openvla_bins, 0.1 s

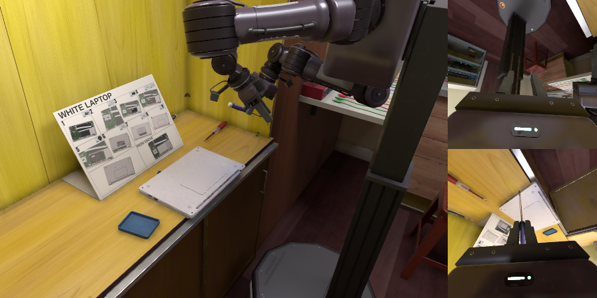R 84 -136 1195, -48 81 33, 40 54 -74, 12. L 127 -102 1021, 60 67 44, -2 -54 84, 36. Base. Camera 1501, 5 -84 -54

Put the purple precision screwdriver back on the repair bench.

129 127 129 128 128 128 17 129 127 129 128 128 128 84 133 139 134
